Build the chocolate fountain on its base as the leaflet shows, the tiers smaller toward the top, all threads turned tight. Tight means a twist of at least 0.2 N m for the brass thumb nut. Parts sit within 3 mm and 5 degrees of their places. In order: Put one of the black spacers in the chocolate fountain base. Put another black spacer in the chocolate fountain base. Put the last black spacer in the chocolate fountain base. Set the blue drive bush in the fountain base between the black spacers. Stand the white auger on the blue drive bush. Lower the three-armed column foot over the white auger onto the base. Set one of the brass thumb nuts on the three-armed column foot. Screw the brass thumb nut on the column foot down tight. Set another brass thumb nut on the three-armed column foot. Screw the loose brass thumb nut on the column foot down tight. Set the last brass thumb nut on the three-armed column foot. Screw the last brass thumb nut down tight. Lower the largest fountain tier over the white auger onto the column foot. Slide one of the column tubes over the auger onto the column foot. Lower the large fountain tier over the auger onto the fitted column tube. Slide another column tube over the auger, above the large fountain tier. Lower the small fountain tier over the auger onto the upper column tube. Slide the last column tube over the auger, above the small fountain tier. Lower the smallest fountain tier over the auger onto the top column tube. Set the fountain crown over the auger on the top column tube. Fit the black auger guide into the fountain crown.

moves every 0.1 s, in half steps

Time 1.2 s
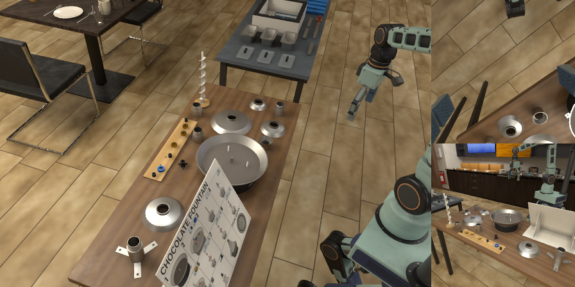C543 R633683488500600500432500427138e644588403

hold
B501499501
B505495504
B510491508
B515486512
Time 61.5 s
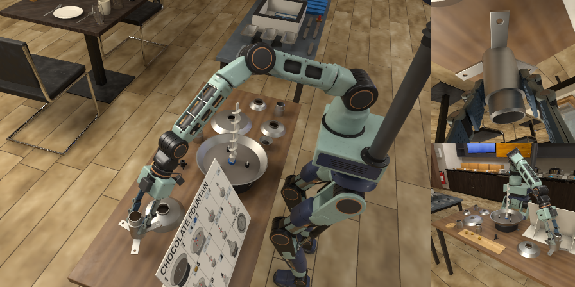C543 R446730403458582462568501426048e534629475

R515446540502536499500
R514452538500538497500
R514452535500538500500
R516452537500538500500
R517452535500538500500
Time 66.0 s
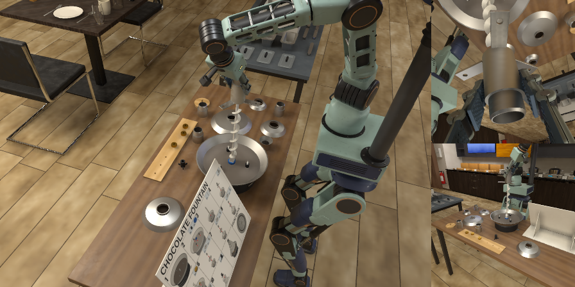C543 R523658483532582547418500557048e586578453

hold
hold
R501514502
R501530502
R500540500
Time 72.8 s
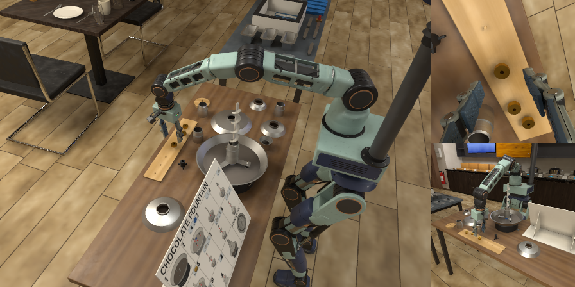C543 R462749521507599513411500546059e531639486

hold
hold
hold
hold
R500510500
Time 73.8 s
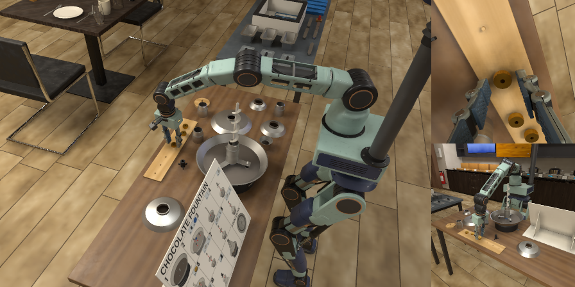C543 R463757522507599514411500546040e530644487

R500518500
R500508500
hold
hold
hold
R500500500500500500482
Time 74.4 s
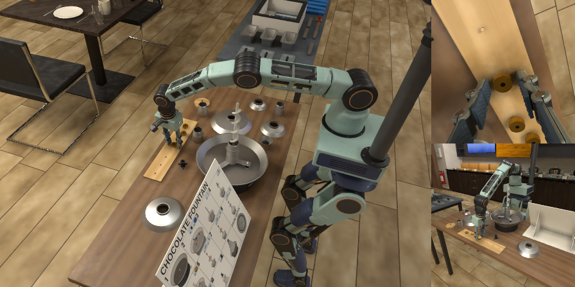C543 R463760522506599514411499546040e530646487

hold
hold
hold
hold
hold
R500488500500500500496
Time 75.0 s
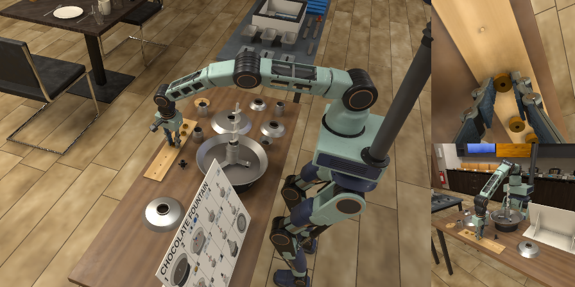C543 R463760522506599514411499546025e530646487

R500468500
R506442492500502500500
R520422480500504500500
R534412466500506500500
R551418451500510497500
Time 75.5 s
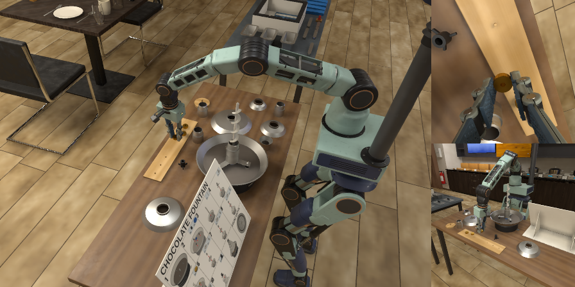C543 R465746519506599514412498547025e534629482

R561430442500512497500
R568440434500512497500
R571452432500512497500
R575460428500512497500
R577466427500512497500
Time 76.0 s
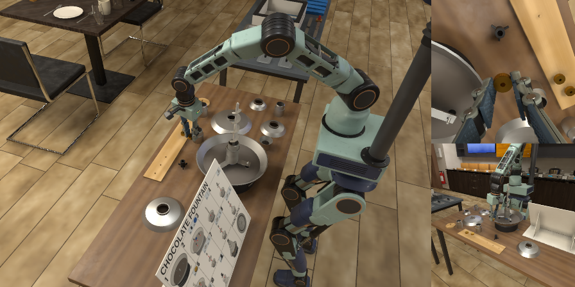C543 R485728500507599513418498557025e547606468

R580472424500512497500
R578484422499510498500
R577494424499510498500
R571506432500510497500
R558520445502508499500
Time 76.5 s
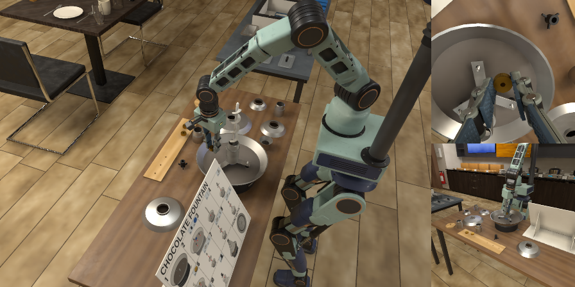C543 R504724481508599512424499565025e561593457

R540530461
R522532479499502498500
R509524492
hold
hold
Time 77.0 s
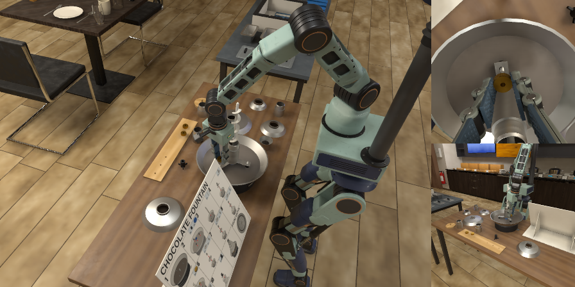C543 R512731474510599512426499567025e561595453

hold
R497510500
R497520500
R497520500
R500516500
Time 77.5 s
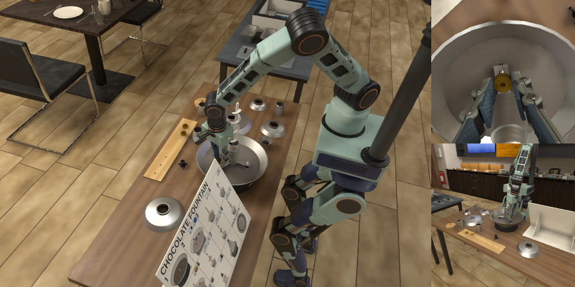C543 R511734474510599512426499567025e559597453

R500514500
R500512500
R499512498
R500512500
R500508500
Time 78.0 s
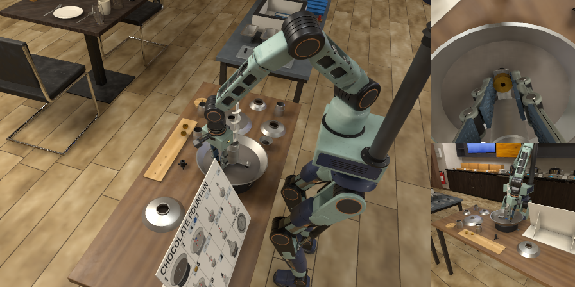C543 R511738474510599512426499567025e557599452

hold
hold
R500502500500500500510
R500502500500500500505
hold
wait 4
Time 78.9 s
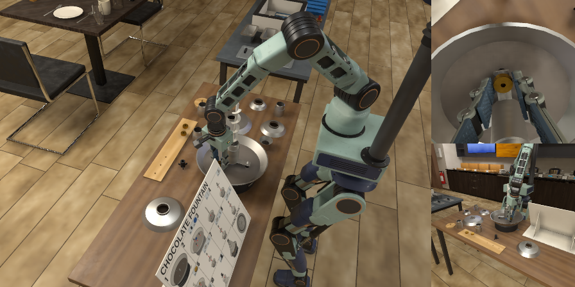C543 R511738474510599512426499567030e557599452

hold
R493500495497500503500
R484502485494500505500
R486502480494500505500
R496502483494500502500
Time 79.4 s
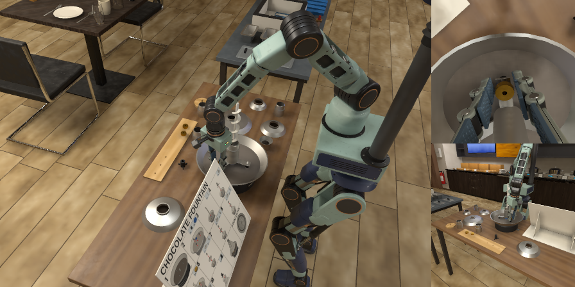C543 R509738471507599509426499567030e557599454

R514500501500500494500
R532500528511500488500
R532502538515500487500
R510500531513500497500
R484500506502500506500
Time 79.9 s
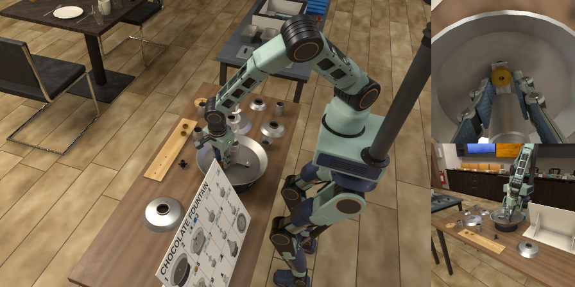C543 R513739476513598515426500567030e557600451

R466500476490500513500
R467500465486500512500
R488498471488500505500
R513498494498500494500
R535500525510500487500
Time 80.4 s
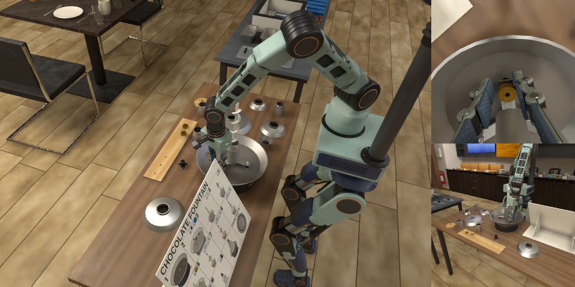C543 R509738471508599509426500567031e557599453

R531502536514500488500
R510500531510500497500
R484500506502500506500
R466500476492500512500
R466500463486500512500
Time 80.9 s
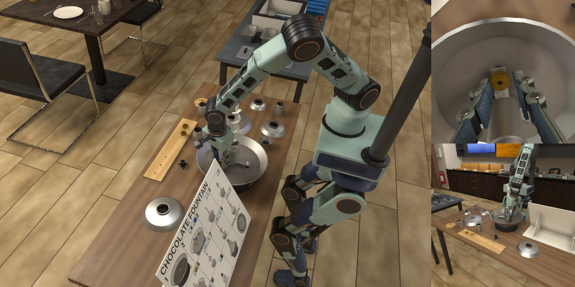C543 R511739474509599513425498567031e557600452

R485498470488500505500
R513498494496502495500
R535500523510502487500
R531502536515500487500
R509502529512498498500e499506493
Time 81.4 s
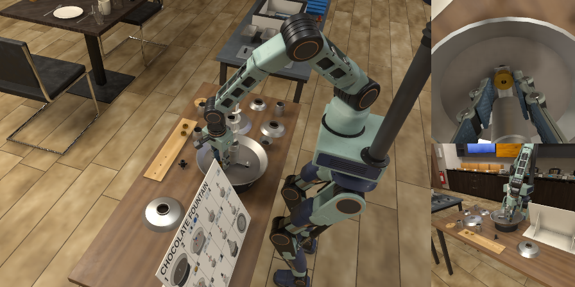C543 R513738475513598514426500567030e556600451

R484500506502498506500
R466500476490500513500
R465498462485500513500
R488498471487502503500
R513500494498502494500
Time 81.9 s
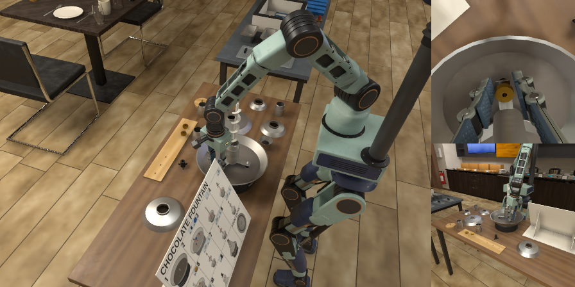C543 R509738471507599508426500567030e556599455

R534500524510500487500
R531500536514500488500
R510500531513500497500
R484500506504498507500
R465500475490498513500
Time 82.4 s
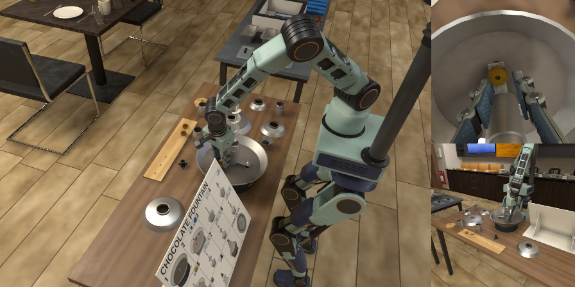C543 R512739476511598516425498567031e557600451

R466500463485500513500
R487498472487502503500
R513498494498502494500
R534500524510500487500
R531502536514500488500
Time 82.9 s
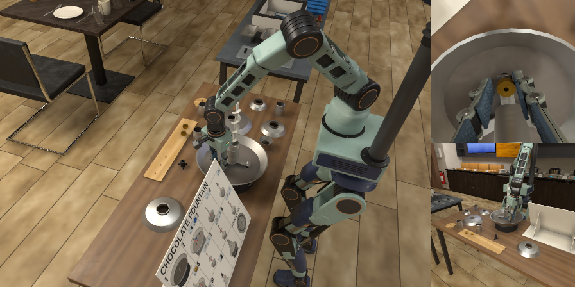C543 R510738472509599510426500567031e556599453

R509502529513500497500
R484500506502500506500
R465500475490498513500
R467498465486500512500
R487498472488502502500
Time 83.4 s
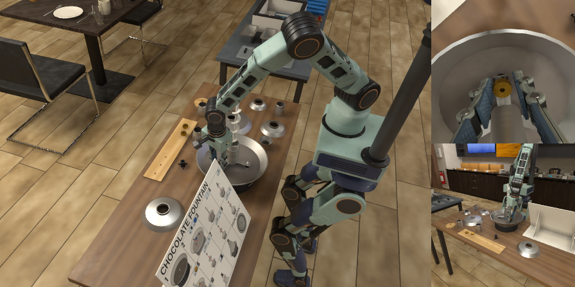C543 R509739472507599511425498567031e557599453

R512500492496502495500
R534500524508500488500
R531500536514500488500
R509500529513500497500
R484500506504498507500
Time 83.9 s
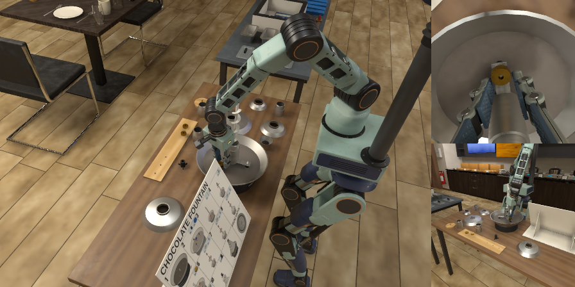C543 R513738477512598516426499567030e557600451

R465500475490498513500
R466500463486500512500
R488498471487502503500
R513498494496502495500
R535500525510500487500
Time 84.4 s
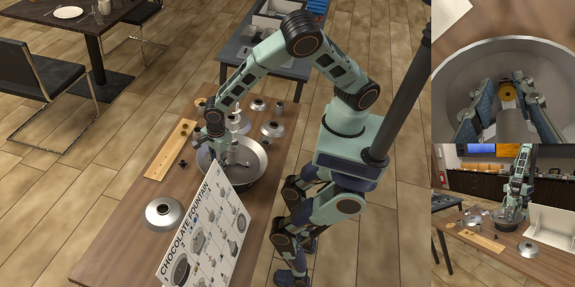C543 R509738471508599508426500567031e557599454

R531502536515500487500
R509502529513500497500
R485500507502498506500
R466500476490498513500
R461498467486500515500
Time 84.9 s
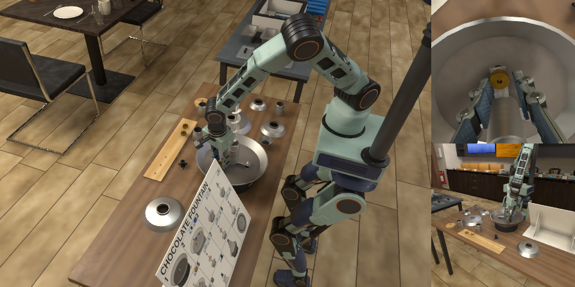C543 R512739475510598514425498566031e557600452

R474498482
hold
hold
hold
R500498494497500500500
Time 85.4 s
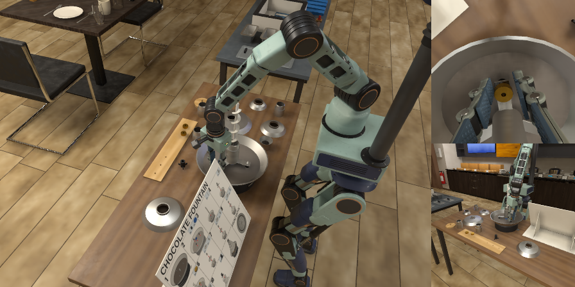C543 R508739472506599509426498567031e556599454

R511498491496500495500
R528500511504500489500
R534502534514500485500
R521502534515500493500
R498500520510500502500
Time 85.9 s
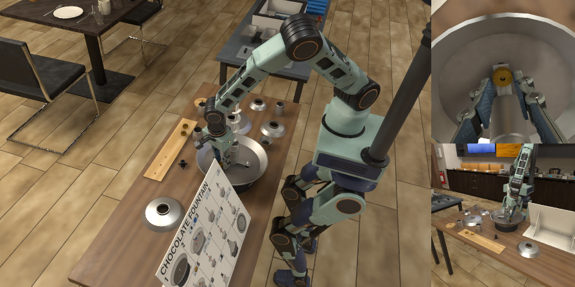C543 R513739475513598514426501567030e556600452

R474500491496500511500
R463500466486500515500
R474498467487500509500
R500498482492500499500e498494520
R526500509504500489500e500500503
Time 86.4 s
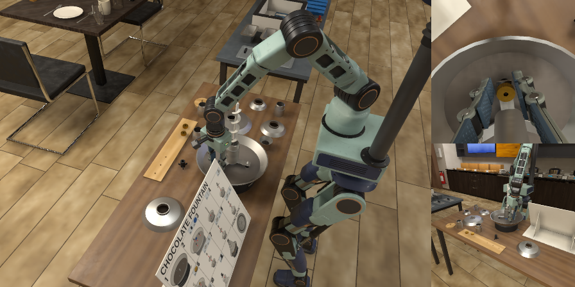C543 R509739471507599508426500567030e556599455

R536500535514500485500
R521502534515500493500
R496500520508500503500
R472500489496500511500
R463500466486500515500
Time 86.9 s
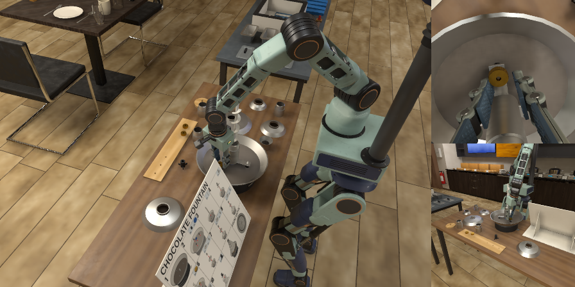C543 R512739475510599514426498567031e557600453

R474498467487500509500
R500498482492500499500
R526500509504500489500
R536500533514502485500
R521500534513500491500
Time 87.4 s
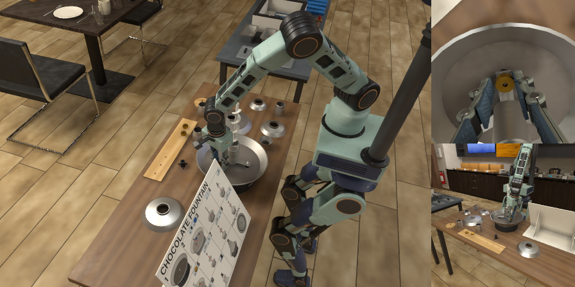C543 R512739474512598513426500567031e556600453

R498500520507498502500
R472500492496500511500
R463500466488500513500
R474500467487500509500
R499498480492502499500
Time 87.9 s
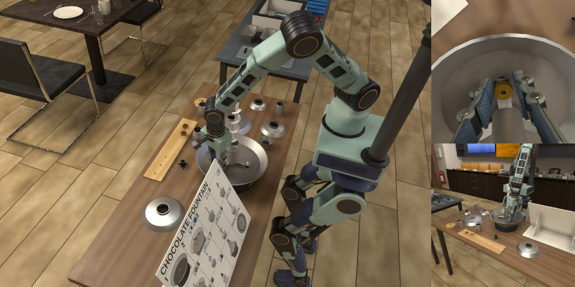C543 R508739472506599509425499567030e556599455

R526500509502502490500
R536500533512500487500
R521502534515500493500
R497502521510498502500
R474500491496498511500
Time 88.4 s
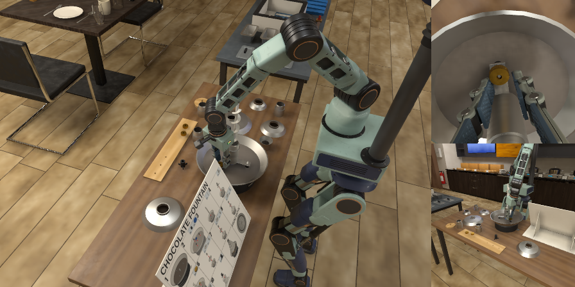C543 R513739476512598516425498567031e556600452

R464498470488498513500
R479498478492490506500
R503498497502480499500
R511500507503470497500
R507500505502464499500
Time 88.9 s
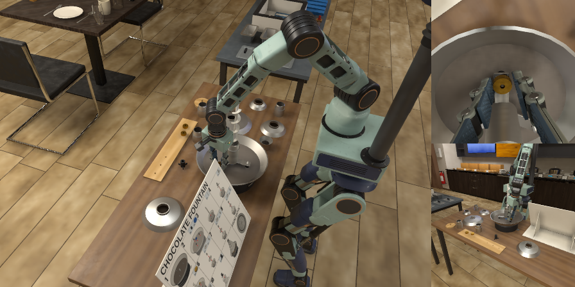C543 R511739473507599513417499555030e557599454

R503500500500462500500
R500500497500464500500
R500500500500478500500
hold
hold
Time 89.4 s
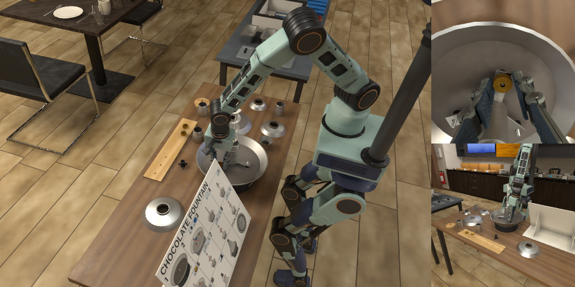C543 R511739474504599515406499533030e558597455

hold
R500500500500500500470
hold
hold
hold
R498500501500508500500
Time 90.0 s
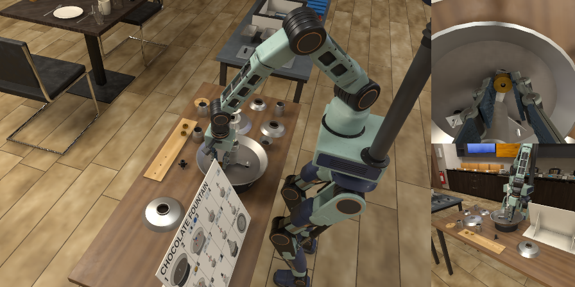C543 R511739474504599515406499533024e558597455

R498500501500520500500
R497500500500526500500
R497500500500528500500
R497500500501526502500
R497500500500518503500
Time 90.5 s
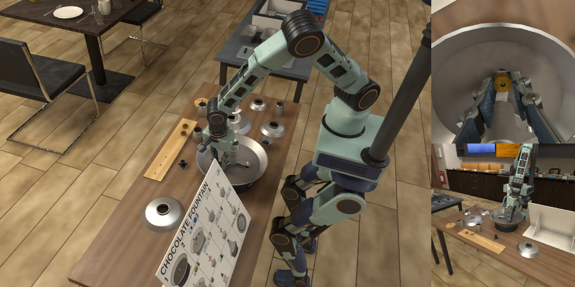C543 R511739474508599514415500552024e557599454

R500500500500500500500
hold
hold
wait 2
R500500500500500500500
R500500500500510500500
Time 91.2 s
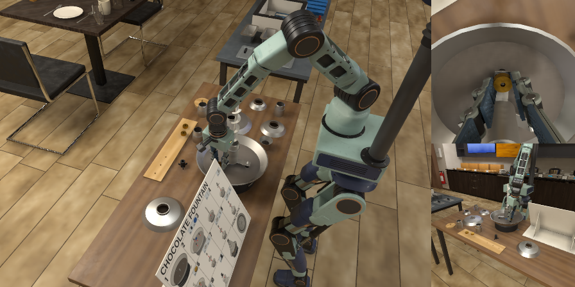C543 R511739474508599514415500553024e557599454

R500500500500524500500
R500500500500530500500
R500500500500530500500
R500500500500532500500
R500500500500530500500
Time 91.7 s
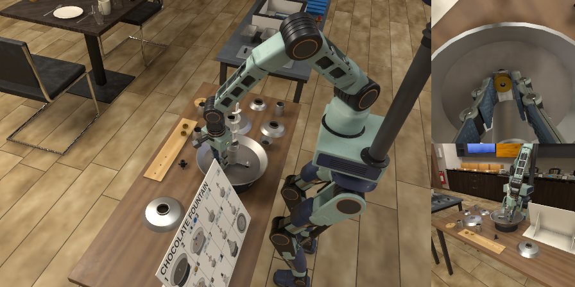C543 R511739474511599511428500570025e556600453

R500500500501530502500
R500500500501528502500
R500500500500518500500
hold
hold
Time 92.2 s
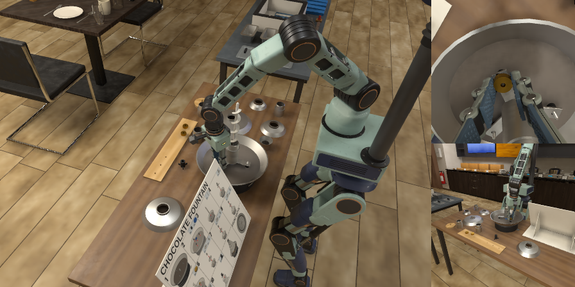C543 R511739474513599509445500584025e555601452

R500500500500512500500
R500500500500526500500
R500500500500530500500
R500500500500530500500
R500500500500532500500
